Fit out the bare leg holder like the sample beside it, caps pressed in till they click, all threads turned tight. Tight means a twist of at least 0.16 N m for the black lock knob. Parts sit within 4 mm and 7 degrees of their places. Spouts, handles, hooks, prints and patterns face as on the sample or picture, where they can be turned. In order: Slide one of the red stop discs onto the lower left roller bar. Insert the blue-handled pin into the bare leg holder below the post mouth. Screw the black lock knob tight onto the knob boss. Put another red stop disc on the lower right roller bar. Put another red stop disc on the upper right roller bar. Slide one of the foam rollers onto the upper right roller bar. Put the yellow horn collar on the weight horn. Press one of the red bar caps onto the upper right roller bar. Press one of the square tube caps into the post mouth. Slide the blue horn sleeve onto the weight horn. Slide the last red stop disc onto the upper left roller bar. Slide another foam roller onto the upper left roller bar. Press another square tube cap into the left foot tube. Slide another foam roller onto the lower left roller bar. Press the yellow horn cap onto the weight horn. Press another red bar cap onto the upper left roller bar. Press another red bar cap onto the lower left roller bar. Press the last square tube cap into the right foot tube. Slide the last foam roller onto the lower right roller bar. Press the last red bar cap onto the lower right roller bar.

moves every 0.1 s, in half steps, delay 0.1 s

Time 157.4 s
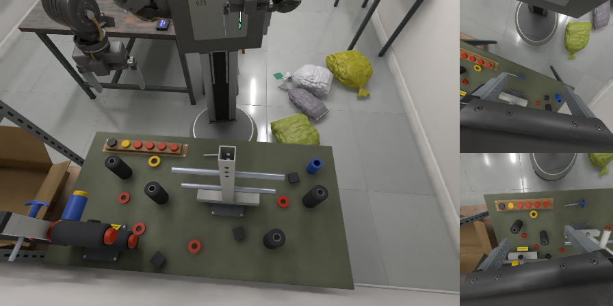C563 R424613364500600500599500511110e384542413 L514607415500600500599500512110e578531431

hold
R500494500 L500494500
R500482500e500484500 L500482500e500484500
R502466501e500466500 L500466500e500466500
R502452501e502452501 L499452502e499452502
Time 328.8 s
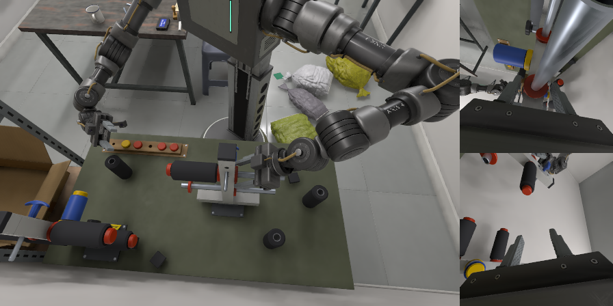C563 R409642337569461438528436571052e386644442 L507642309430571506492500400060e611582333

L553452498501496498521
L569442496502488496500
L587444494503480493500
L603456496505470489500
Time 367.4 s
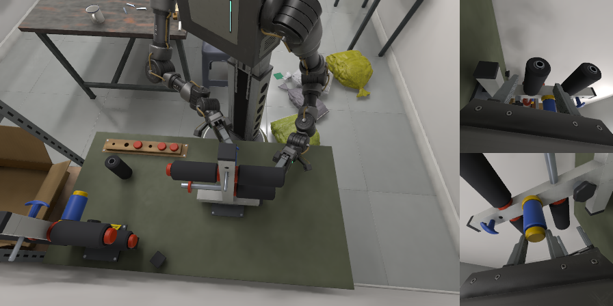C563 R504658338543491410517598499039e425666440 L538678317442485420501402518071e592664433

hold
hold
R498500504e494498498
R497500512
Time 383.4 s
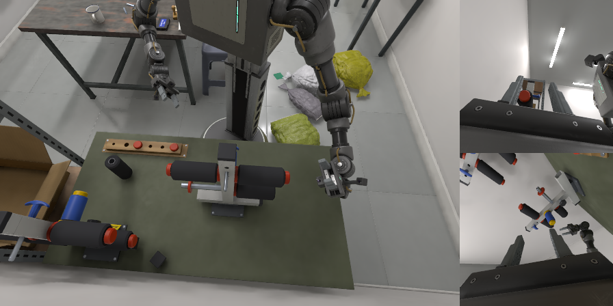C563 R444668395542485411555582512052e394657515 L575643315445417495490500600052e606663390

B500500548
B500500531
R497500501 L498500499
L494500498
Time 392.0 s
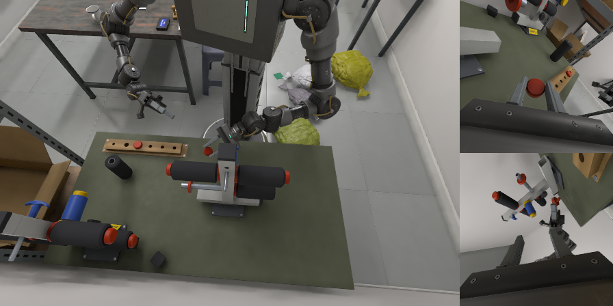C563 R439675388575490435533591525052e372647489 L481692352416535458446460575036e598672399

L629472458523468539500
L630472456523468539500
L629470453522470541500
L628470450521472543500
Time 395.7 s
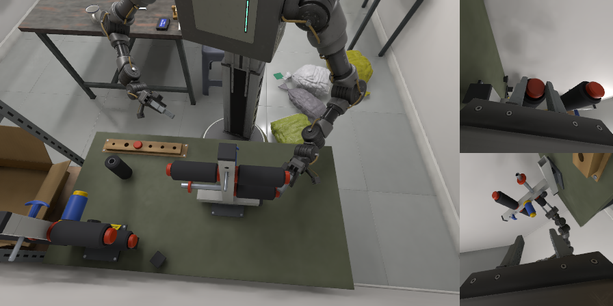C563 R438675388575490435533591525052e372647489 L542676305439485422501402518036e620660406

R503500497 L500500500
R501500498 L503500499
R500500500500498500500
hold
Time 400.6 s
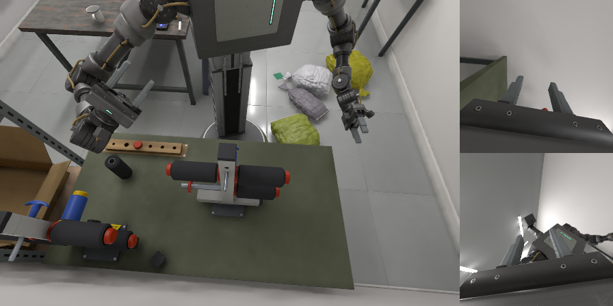C563 R450586350570445546570564469052e376636391 L630676361496486401491401514052e631656487

hold
R500504500 L500504500
R500514500e500514500 L500514500e500514500
R500530500e500532500 L500530500e500532500
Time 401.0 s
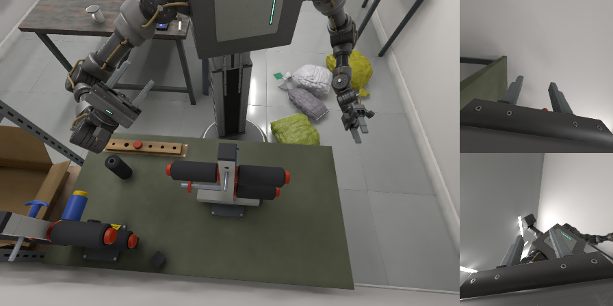C563 R450586350570445546570564469052e376636391 L630677361496486401491401514052e631656487

R500546500e500544500 L500546500e500544500
R500554500e499546502 L500556500e496550498
R500554500e499546502 L500554500e496550498
R500550500e500546500 L500548500e498548499
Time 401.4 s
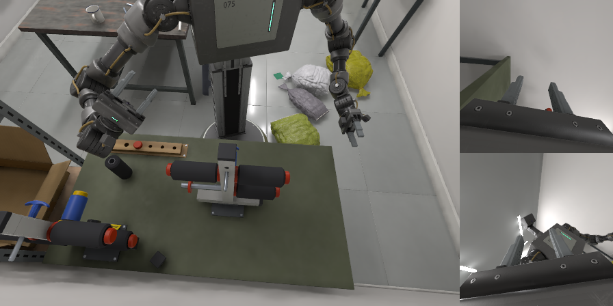C563 R450594350570445546570564469052e376644391 L630685361495486401491401514052e631664487

R500542500e501546498 L500540500e502544501
R500544500e500546500 L500544500e502544501
R500544500e500546500 L500546500e500544500
R500544500e500544500 L500544500e500544500
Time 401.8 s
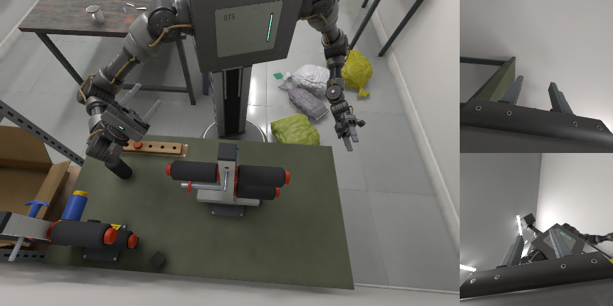C563 R450604350570445546570564469052e376653391 L630695361495486401491401514052e630674487

R499532502e501544498 L500532500e504540502
R499516502e501530498 L500518500e505526504
hold
hold
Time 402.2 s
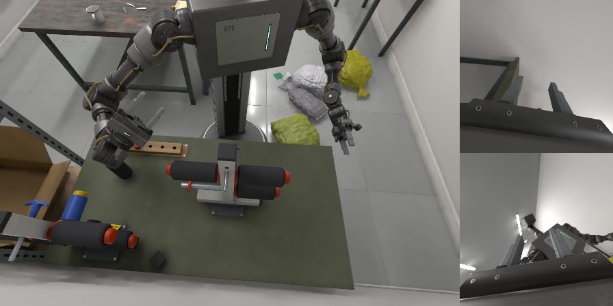C563 R449611350570445546570564469052e376661391 L630701361496486401491401514052e631681487

R500502500
hold
L500500500
R503500497501500503510
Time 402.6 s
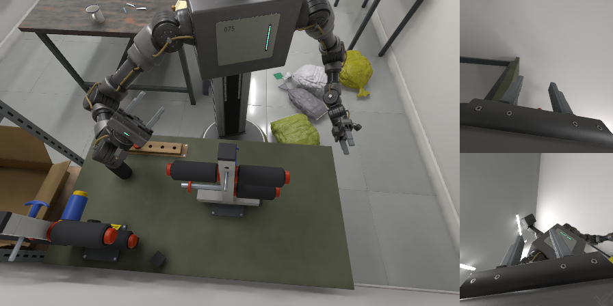C563 R449611350570445546570564469052e376661391 L630701361495486401491401514052e631681487

R510498491505500509500
R521496480510498517500
R532492468519498527500
R544488455526498537500
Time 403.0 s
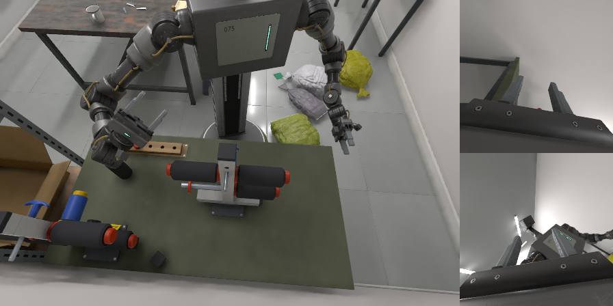C563 R451610349573448544567569472062e375658390 L630701361496486401491401514052e631681487

R552486446534500544500
R556484441539502548500
R555484438541504549500
R553484437541506547500
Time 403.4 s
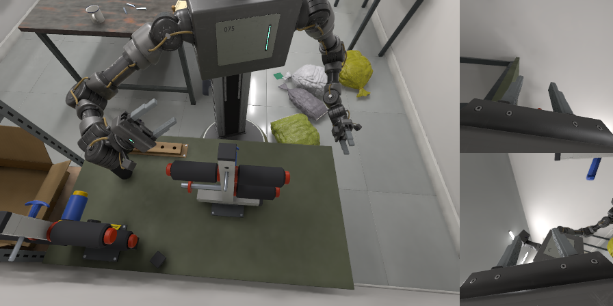C563 R462608338585462535544589490062e372646382 L630701361496486401491401514052e631681487

R550484434542508545500
R549484432545510544500
R547486431545514544500
R546490430545516542500
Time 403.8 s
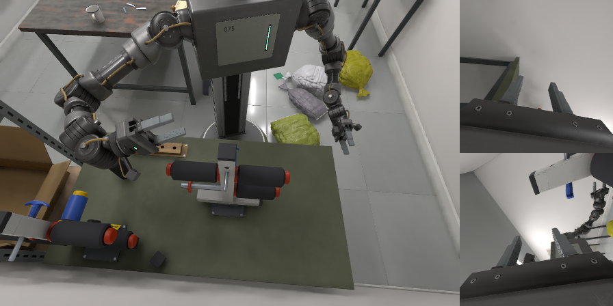C563 R472604325596482523515598516062e375636371 L630701361496486401491401514052e631681487

R543494427546520540500
R538500423548522537500
R532506422547524534500
R525514422545526533500
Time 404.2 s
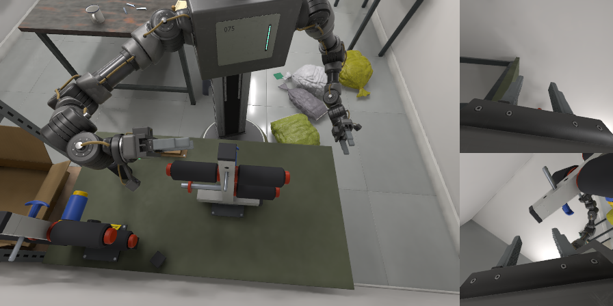C563 R480603311600504509492588546062e382626360 L630701361496486401491401514052e631681487

R521524422546530531500
R514534424546532530500
R504544426544536529500
R496550431543538526500
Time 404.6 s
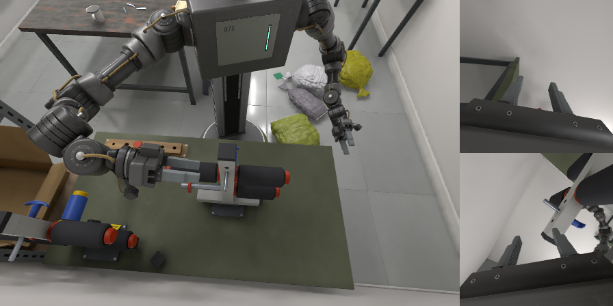C563 R485608295597525495487567573062e391618351 L630701361496486401491401514052e631681487

R490556435542540524500
R483562441540542523500
R477568445539544520500
R473570450536546519500
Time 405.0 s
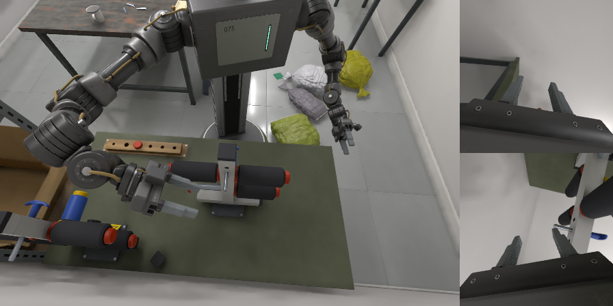C563 R483619282587545480500540592062e397613346 L630701361496486401491401514052e631681487

R471570456534548516500
R468570461533550515500
R465572464531552515500
R462572465530554512500
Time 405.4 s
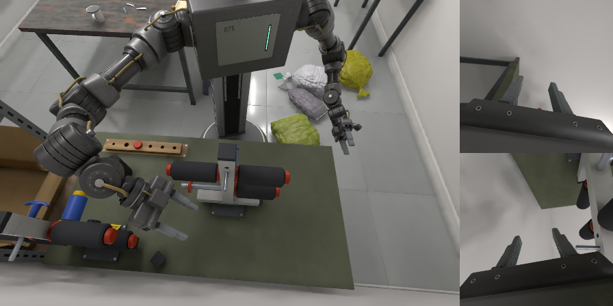C563 R477633273572561467528518594062e399613344 L630701361496486401491401514052e631681487

R461572469526554511500
R460574471524556510500
R459574473522558509500
R459572475519560508500
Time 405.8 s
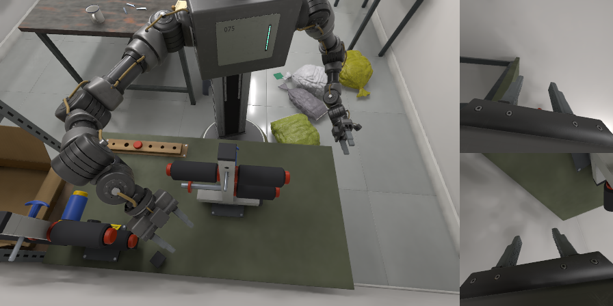C563 R470648266552574456560505580062e402616343 L630701361496486401491401514052e631681487

R457570478514560508500e510514496
R456570480510560506500
R456568480509560506500
R456572482507562503500
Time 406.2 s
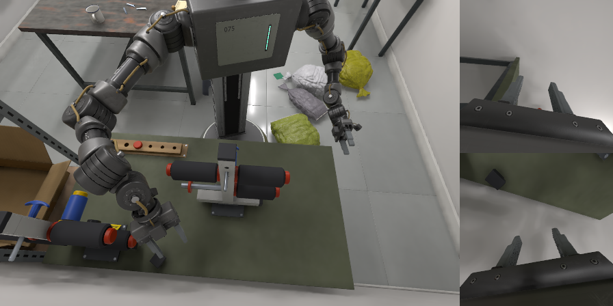C563 R461662261528581448588501548062e404620342 L630701361496486401491401514052e631681487

R456570482503562503500
R455570484498562504500
R454570486497560503500
R453570488493562501500
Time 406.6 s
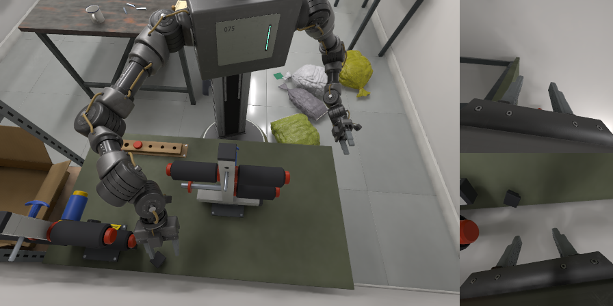C563 R452677257502583444600502507062e409626340 L630701361496486401491401514052e631681487

R453568488488562502500
R455566488488558504500
R459560490486554503500
R464550492486544503500
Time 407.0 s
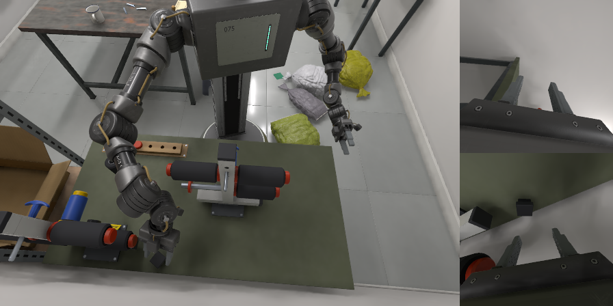C563 R442691254477579444594503465062e416633339 L630701361496486401491401514052e631681487

R474536496488532502500
R484520498493520501500
Re508500497
R500502500
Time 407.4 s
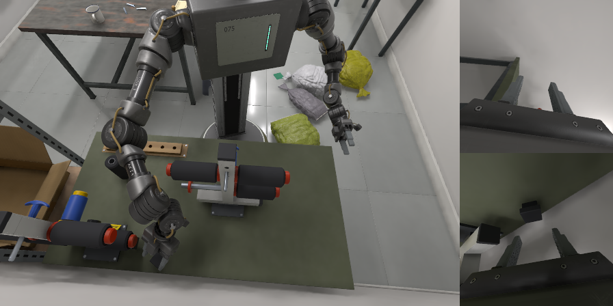C563 R437699253462575445582500443062e421639339 L630701361496486401491401514052e631681487

hold
hold
R500512500
R500526500
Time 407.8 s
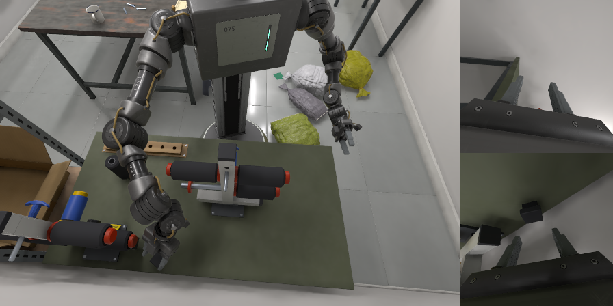C563 R437699253461574445582500442062e421638339 L630701361496486401491401514052e631681487

R500542500
R500548500
R499542502
R499528502
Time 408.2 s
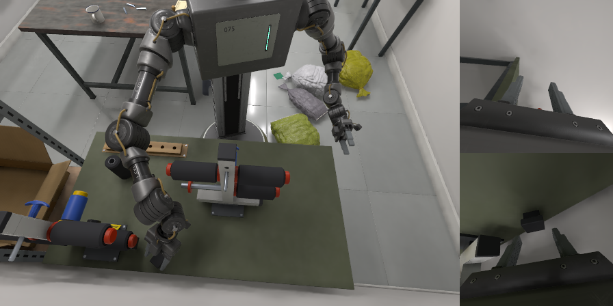C563 R437706253461574446582500442062e422641339 L630701361496486401491401514052e631681487

R500514500
hold
hold
hold
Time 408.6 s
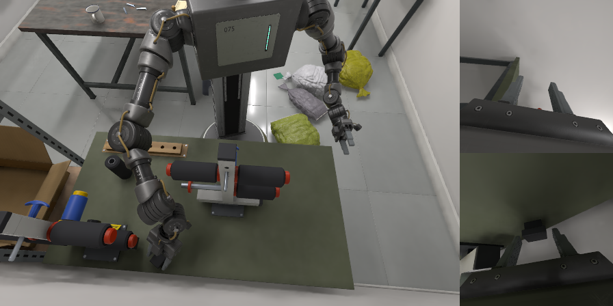C563 R437710253461574445582500442062e423643340 L630701361496486401491401514052e631681487

R500498500500500500460
R500500500500500500460
R500500500500500500460
R500500500500500500460
R500498500500500500460
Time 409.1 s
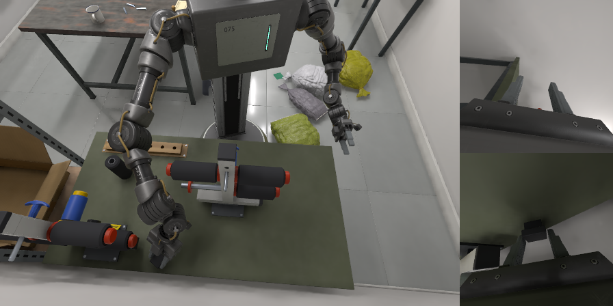C563 R437710253461574445582500442041e423643340 L630701361496486401491401514052e631681487

R500498500500500500490
R500494500500500500490
R500482500500500500490
R506460502500498500500
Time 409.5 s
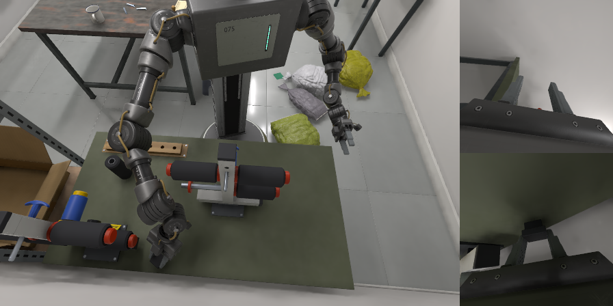C563 R437710253461574445582500442040e423643340 L630701361496486401491401514052e631681487

R514434503504492500500e493466491
R526408506509486499500e495450485
R539386509513480499500e506440481
R545384512513476499500e516438481
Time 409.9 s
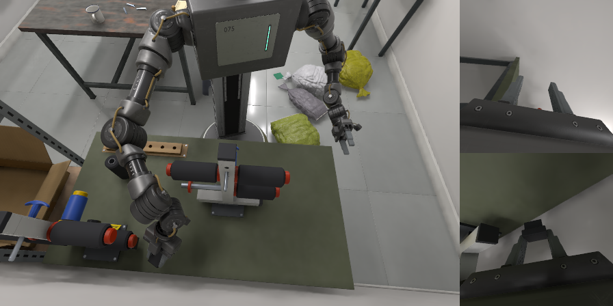C563 R440695254466576445586502448040e421637338 L630701361495486401491401514052e631681487

R545394512513476501500e515428480
R542402513513478501500e515396480
R543394515513476499500e508362486 Le500500500
R542380519515472500500e506350496
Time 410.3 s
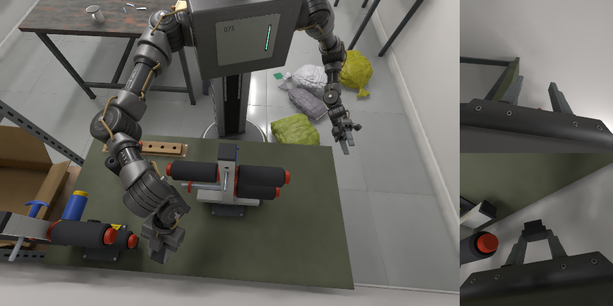C563 R449674256474581447593506463040e423622335 L630701361496486401491401514052e631681487

R541370527516470498500e503354508
R542368530516468498500e505362519
R538368533513468499500e507372526
R537368537512468498500e509382532
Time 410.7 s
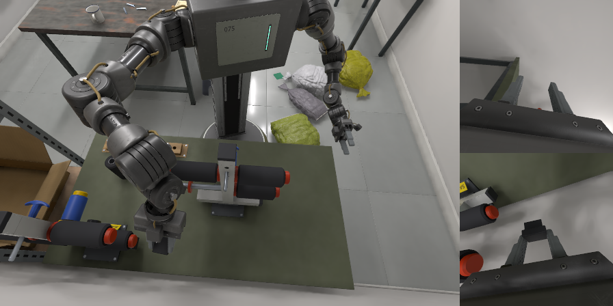C563 R457648262486586451599507485040e424593335 L630701361496486401491401514052e631681487

R535366542510468497500e505382541
R532370550510468497500e505382552
R526374558510466497500e500384563
R520378567508466497500e494388573
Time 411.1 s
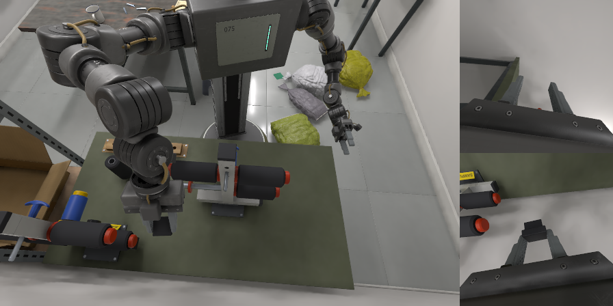C563 R464622271498589455600506507040e424569344 L630701361495486401491401514052e631681487

R515390580507466494500e480398582
R511406595507466494500e467414588
R504438612506466496500e445442581
R502470622506466496500e425476567
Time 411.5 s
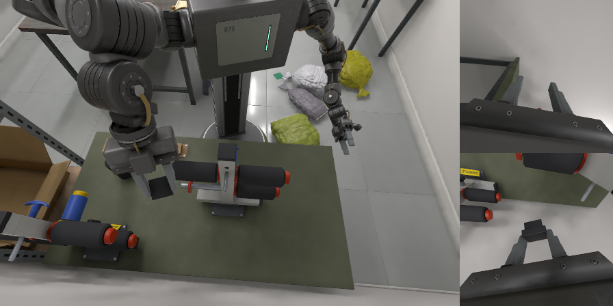C563 R467601288511591460595502531040e421549360 L630701361495486401491401514052e631681487

R504512623505466493500e410508547
R507548615505466493500e407532531
R514578605503466493500e414554510
R522596595503466493500e426568496
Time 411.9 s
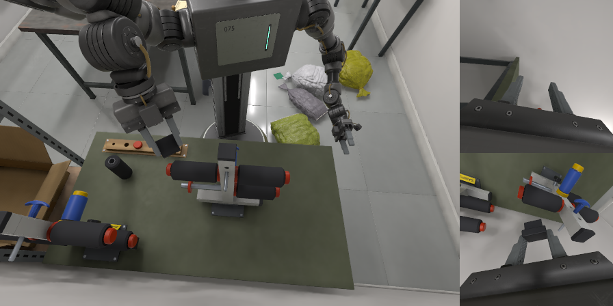C563 R468604312523591466585499552040e404548371 L630701361495486401491401514052e631681487

R528610585501466492500e441572487
R532618576499466491500
R535620568497466490500
R538622561497466490500
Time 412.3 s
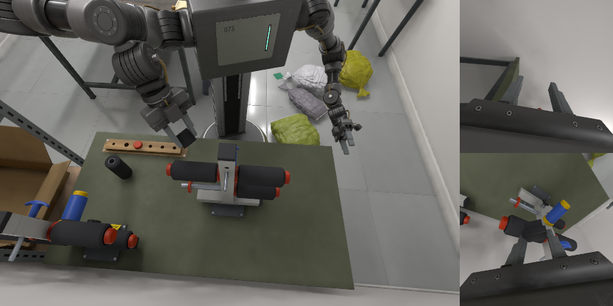C563 R473626329534590472570495571040e391561369 L630701361496486401491401514052e631681487

R542624556497466490500e493568458
R546626551496468490500e504570452
R550626548494468489500e514578445
R550626546494468489500e518594440
